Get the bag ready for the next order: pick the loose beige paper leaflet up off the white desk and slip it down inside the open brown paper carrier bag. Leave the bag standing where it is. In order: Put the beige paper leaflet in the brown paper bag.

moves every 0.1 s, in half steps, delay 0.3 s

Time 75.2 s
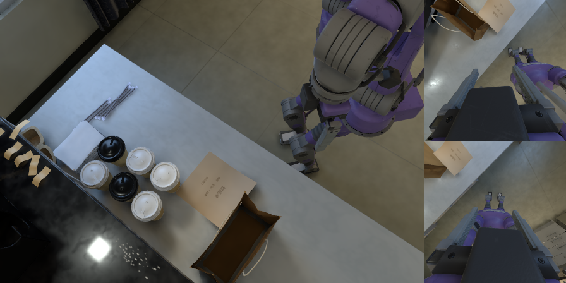C568 R515648408500600500487500599080e572645456 L536653319500600500487500599080e593643378

hold
L497506501500502500500
L495516501500504500500
L492536502500510500500
L486556503500516500500
L480576506501522498500
L474592508503526499500
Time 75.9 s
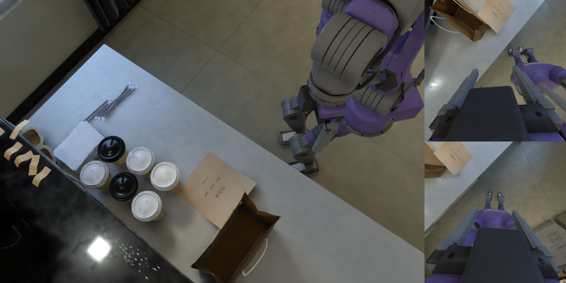C568 R515648408500600500487500599080e572645456 L535656319500600500489500599080e594642379

L473600507502528501500
L473602507500530500500
L473602507501530498500
L473602507503530499500
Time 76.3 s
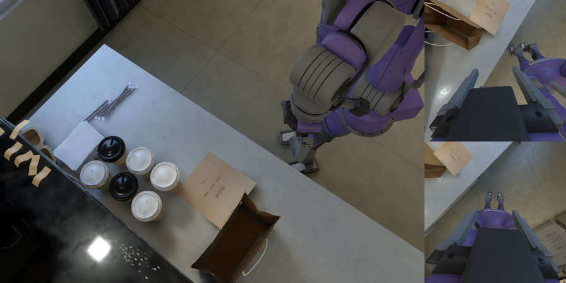C568 R515648408500600500487500599080e572645456 L530674320501600501507499600080e600642385

L473602507502530501500
L473602507502530501500
L473602507501530498500
L471602508501530498500
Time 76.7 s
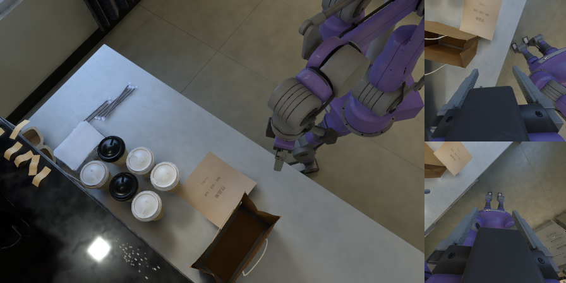C568 R515648408500600500487500599080e572645456 L524698322501600502530498595080e603642387

L471604508502530501500
L473604507502530501500
L473602507503530499500
L473602507501532498500
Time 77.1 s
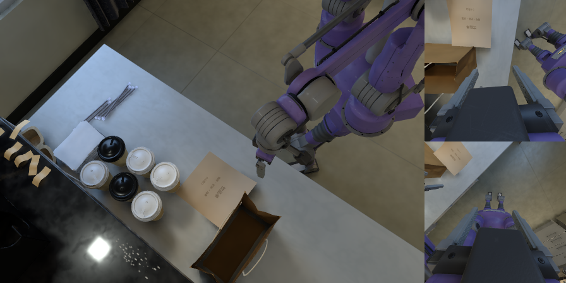C568 R515648408500600500487500599080e572645456 L519718323503600502549497587080e600642383

L473602507500532500500
L473600507502530501500
L475588506502526501500
L480574506501520498500
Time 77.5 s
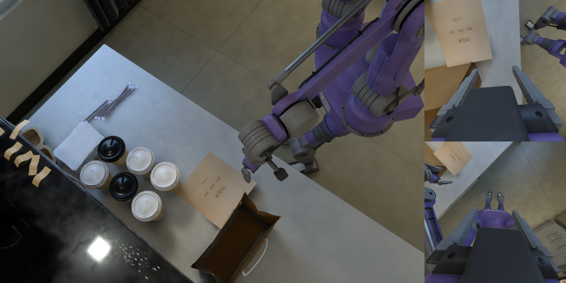C568 R515648408500600500487500599080e572645456 L512744325504600502571496570080e591643377

L486554503500514500500
L490536501500508500500
L495520501
L497508501
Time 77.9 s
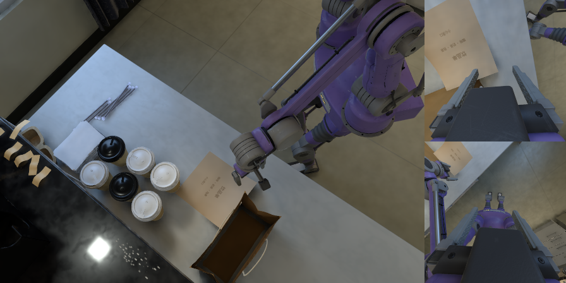C568 R515648408500600500487500599080e572645456 L507763326505600503582495556080e578646369

L500502500
hold
L500500500
hold
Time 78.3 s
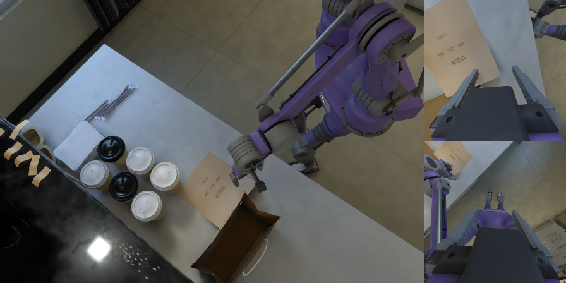C568 R515648408500600500487500599080e572645456 L506767327505600503584495555080e574648367

hold
L509506494
L521516485
L525530482
L522544483500502500500
L514546488
L505538496500500500500
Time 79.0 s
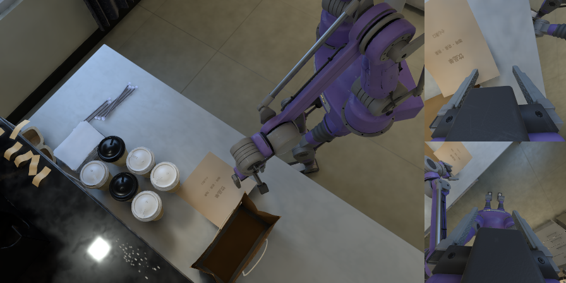C568 R515648408500600500487500599080e572645456 L508769325505600503584495555080e574648367

L506524509
L517510522
L528506535
L534506544
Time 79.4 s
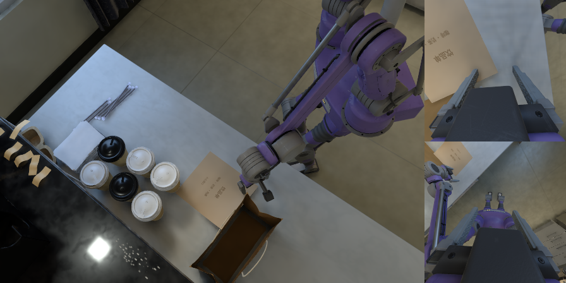C568 R515648408500600500487500599080e572645456 L511778322504600503584495554080e570651363

L538506549
L539504552
L531504554
L520504556
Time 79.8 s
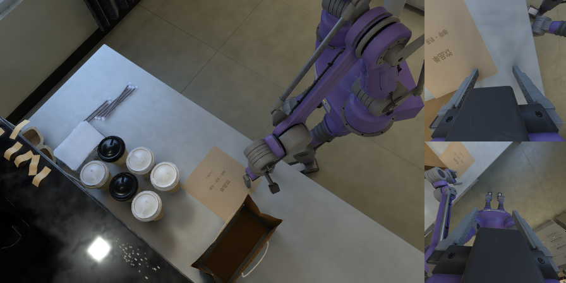C568 R515648408500600500487500599080e572645456 L515779328503600502584496554080e573648366

L508504561
L499506563
L489508561498500503500
L476512558492500514500
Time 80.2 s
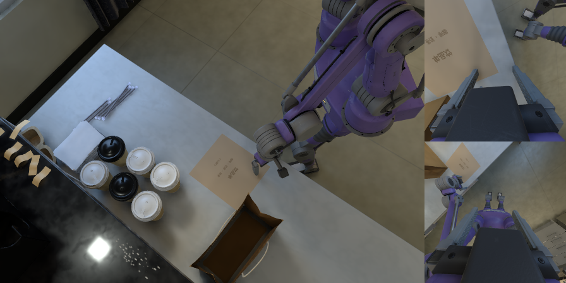C568 R515648408500600500487500599080e572645456 L523779341503600502584497554080e579646371

L466514552488500521500
L461516549485496524500
L458516547484492526500
L456516546483488527500
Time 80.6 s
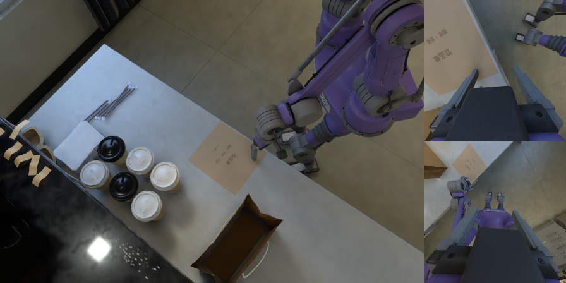C568 R515648408500600500487500599080e572645456 L520780353498600497584504555080e582645374

L454516545483486525500
L454516545481486524500
L454516545481486524500
L452514544481486524500
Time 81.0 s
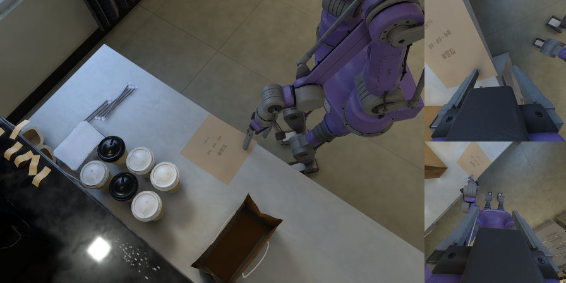C568 R515648408500600500487500599080e572645456 L512782363478596482577528557080e579645377

L453514542481486524500
L453514542479486523500
L453514542479486520500
L452512541477484519500
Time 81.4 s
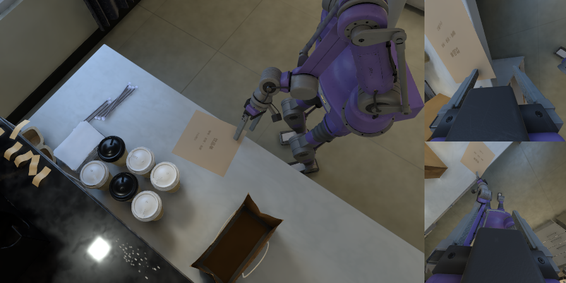C568 R515648408500600500487500599080e572645456 L502784372463586464562552559080e566651383

L451512538477484519500
L454512537477486519500
L460508534479488515500
L467500531483490513486
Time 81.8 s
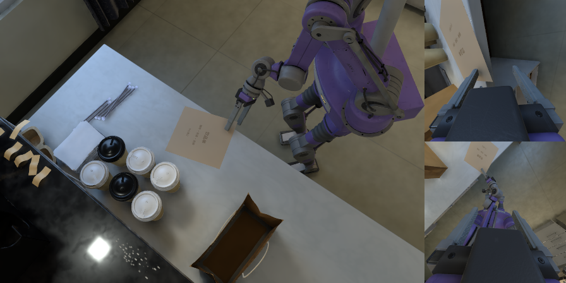C568 R515648408500600500487500599080e572645456 L492786381454570445545571554080e551662396

L481490524489494507500
L496480514496498502462
L501474505
L498476496500500500460
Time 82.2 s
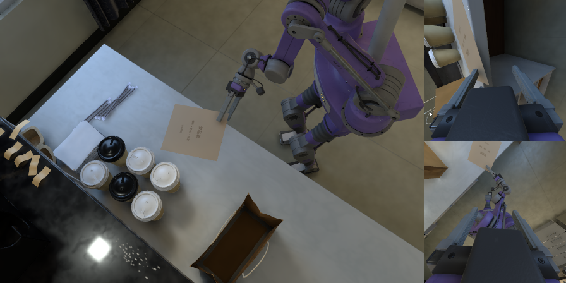C568 R515648408500600500487500599080e572645456 L484788388453555431532584545080e543674408

L494478491500500500473
L493478489500500500469
L493478489
L494482491
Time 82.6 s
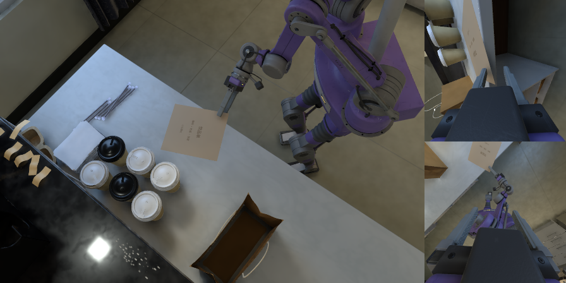C568 R515648408500600500487500599080e572645456 L483782390453552429529586543031e546671407

L495488492
L497488498
L498474499504500498500
L500450500509500494500
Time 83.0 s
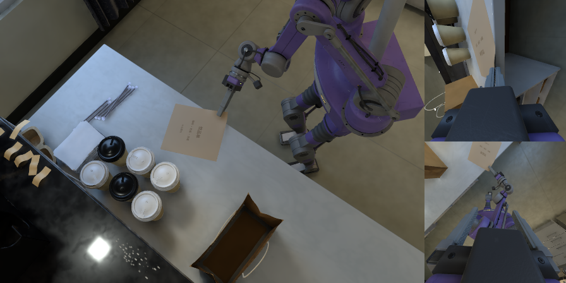C568 R515648408500600500487500599080e572645456 L481778388453552429529586543002e548667404

L505430499511498493500
L510418495514496492500
L520410491517492492500
L532406486517486492500
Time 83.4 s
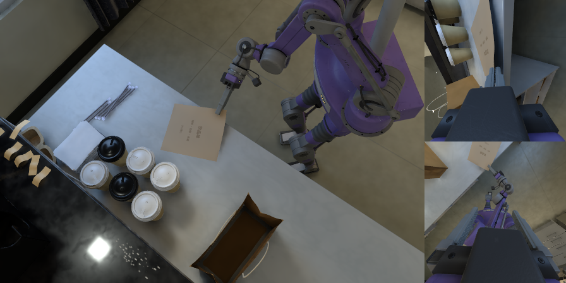C568 R515648408500600500487500599080e572645456 L481771387454555430531583546002e554661400

L538406483516484493500
L539406482516482493500
L536410482514484492500
L532420486511486493500
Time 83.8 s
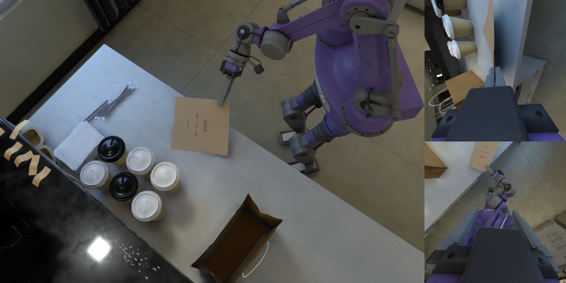C568 R515648408500600500487500599080e572645456 L485751385463566435533575558002e575647387

L522442490508490495500
L511468493
L504486498
hold
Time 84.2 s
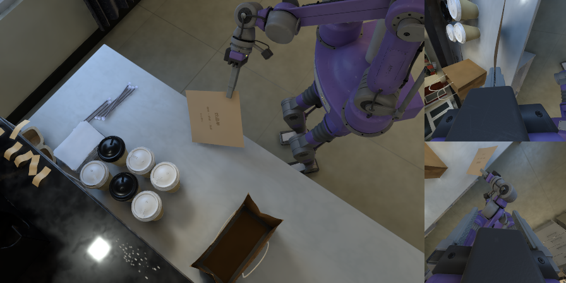C568 R515648408500600500487500599080e572645456 L493734382473575439529567569002e593643377

hold
hold
hold
hold
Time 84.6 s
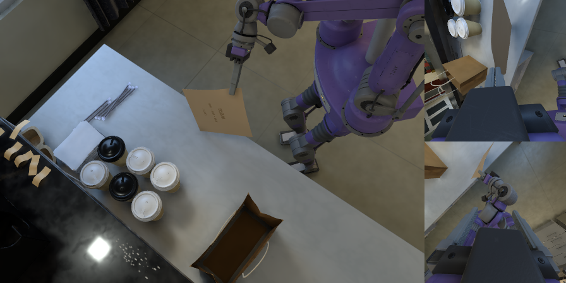C568 R515648408500600500487500599080e572645456 L495727381476576440528565571002e596642376

hold
hold
L512496488504496500500
L526488476508492502500
L546476463512486503500
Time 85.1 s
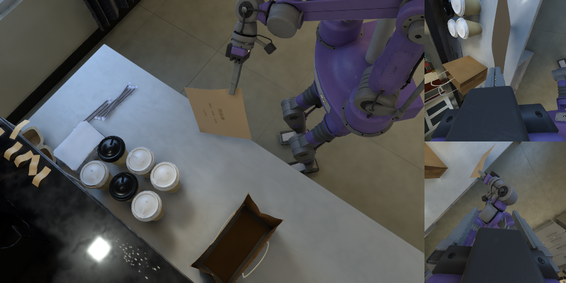C568 R515648408500600500487500599080e572645456 L495727381476576440528565571002e596642376

L561466450517482503500
L568458443518478504500
L569456441518478504500
L567452440518478504500
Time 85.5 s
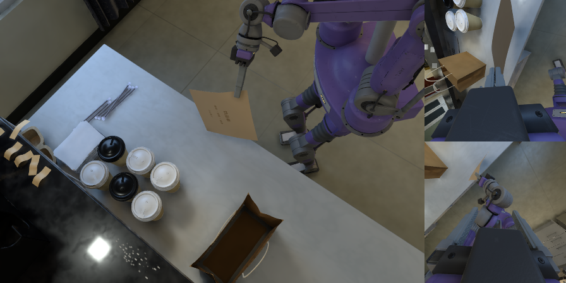C568 R515648408500600500487500599080e572645456 L501724376479579443523561576002e604642373

L563448438518476504500
L558444439520476503500
L552442441519476500500
L545438441519476500500
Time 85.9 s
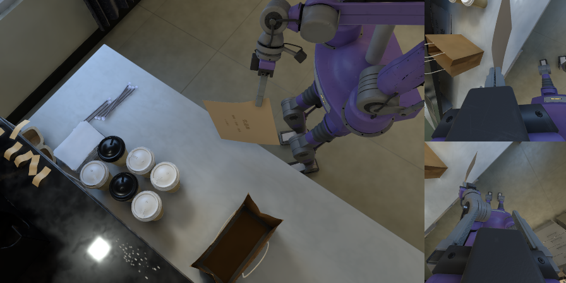C568 R515648408500600500487500599080e572645456 L516714363485587453508549587002e626645370

L541434441520476498500
L535430439518476497500
L531428437518476497500
L531428434519476495500
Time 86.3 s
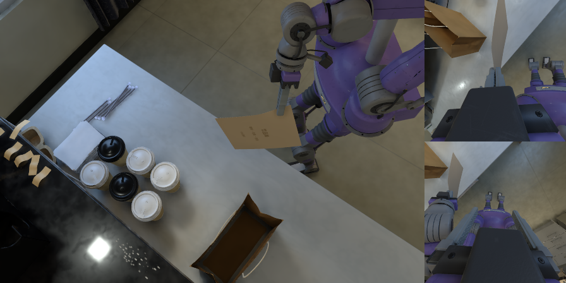C568 R515648408500600500487500599080e572645456 L528701350491593465490534593002e636648382

L528430431519478495500
L522432425518478497500
L517436422515478498500
L510444417513480501500
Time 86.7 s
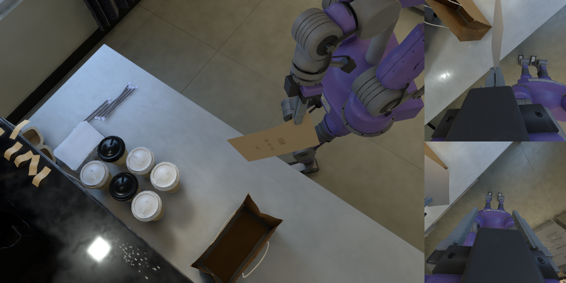C568 R515648408500600500487500599080e572645456 L535685336499598479474520594002e625646394

L501450414512482503500
L485464409509486508500
L470480407504488512500
L453498411497490517500
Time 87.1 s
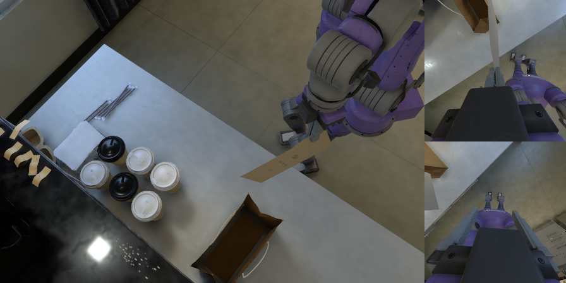C568 R515648408500600500487500599080e572645456 L539671319501600493459507591002e605643391

L440516417492494521500
L434528427488498523500
L432534438485500524500
L437536450487502522500
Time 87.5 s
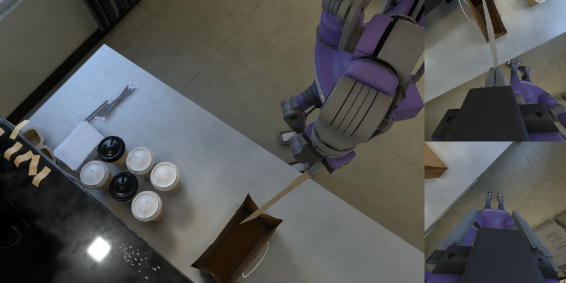C568 R515648408500600500487500599080e572645456 L533666298493600496450500587002e591643376

L446534458486502519500
L458526472489502514500
L472516485494502510500
L485506493
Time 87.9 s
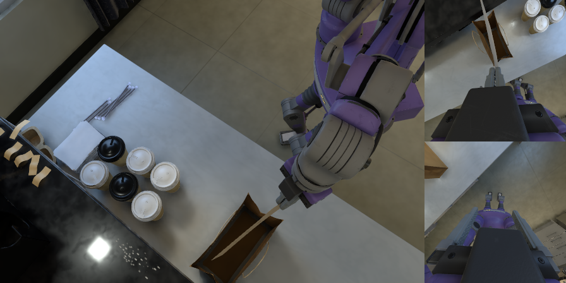C568 R515648408500600500487500599080e572645456 L519673284477596488450499587002e588644371

hold
hold
hold
hold
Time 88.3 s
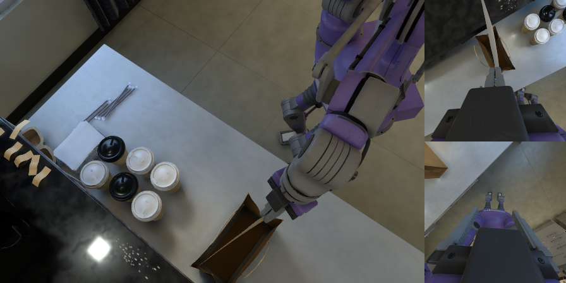C568 R515648408500600500487500599080e572645456 L512677280469593482451500587002e589644372

hold
hold
hold
L500508500
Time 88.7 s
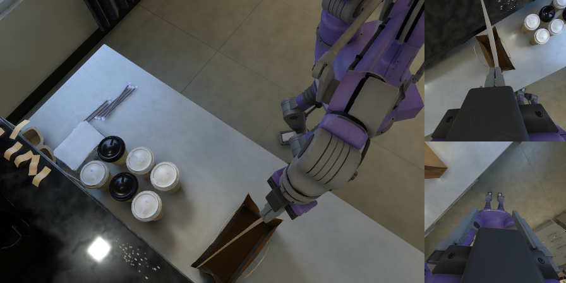C568 R515648408500600500487500599080e572645456 L512677280469593483451500587002e589644372

L499520497501502498500
L499536497501504498500
L501550498501504498500
L500566500
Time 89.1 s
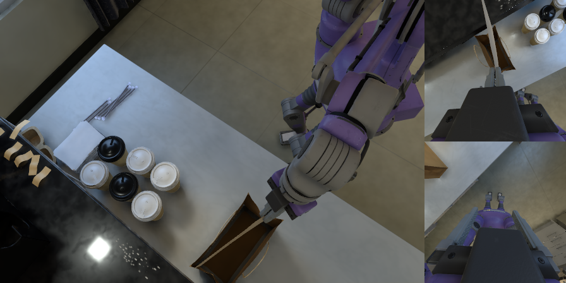C568 R515648408500600500487500599080e572645456 L512677280469593483451500587002e589643372

L500580500
L499590502
L499598502
L499600502
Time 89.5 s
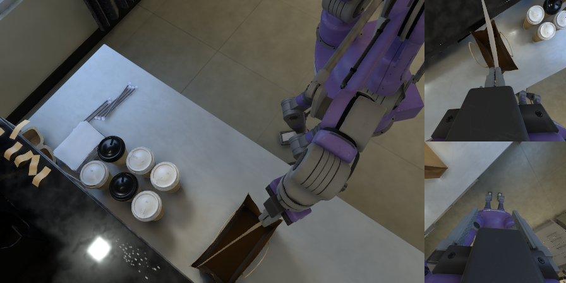C568 R515648408500600500487500599080e572645456 L512691279469594484454500589002e590643373

L499600502
L497596501
L497590501
L499574502
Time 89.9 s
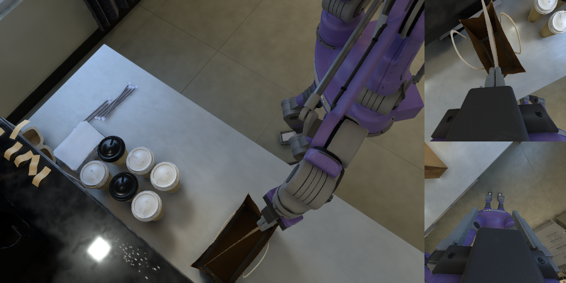C568 R515648408500600500487500599080e572645456 L512713280469594484453500589002e590643375

L502556501
L500536500
L500520500
L500508500
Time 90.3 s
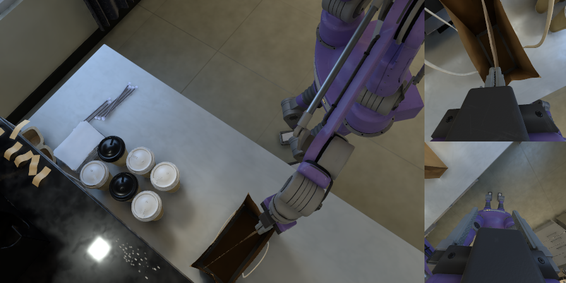C568 R515648408500600500487500599080e572645456 L511731280470594484453500588002e588644372

hold
hold
hold
L500500500500500500510
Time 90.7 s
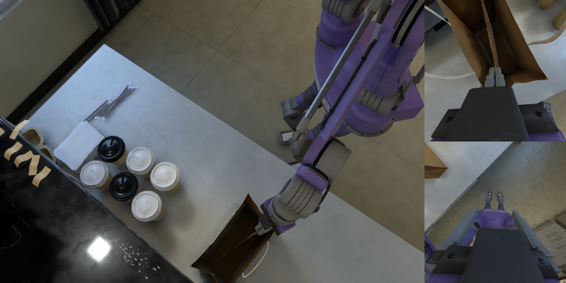C568 R515648408500600500487500599080e572645456 L511735280470594484453500588002e587644370

L500500500500500500507
hold
hold
L500500500500500500508
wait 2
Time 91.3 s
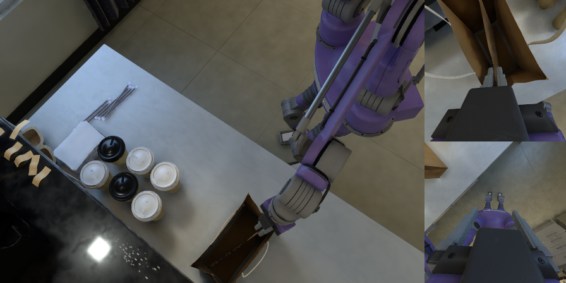C568 R515648408500600500487500599080e572645456 L511735280470594484453500589007e587644370

hold
L500492500
L502478501
L505458503
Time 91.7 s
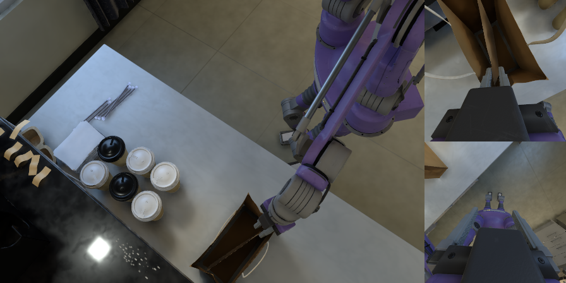C568 R515648408500600500487500599080e572645456 L511735280470594484453500589015e587644370

L507436504
L509422505
L513416506
L520414510500500500505
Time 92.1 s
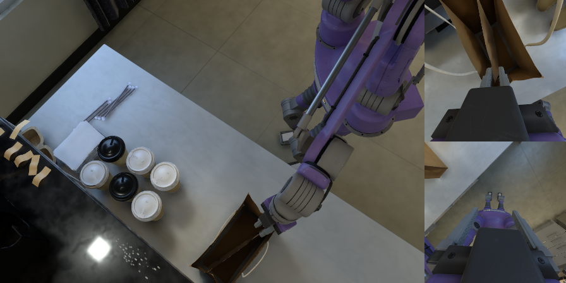C568 R515648408500600500487500599080e572645456 L512730280470594484453500589015e588644372

L527412514
L534416518500500500516
L540424522
L544436524500500500521
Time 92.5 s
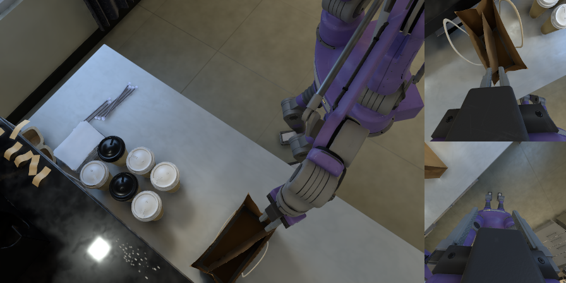C568 R515648408500600500487500599080e572645456 L515712282470594484453500589015e592643377

L548450525
L550460526500500500527
L548466525
L540472519500500500514
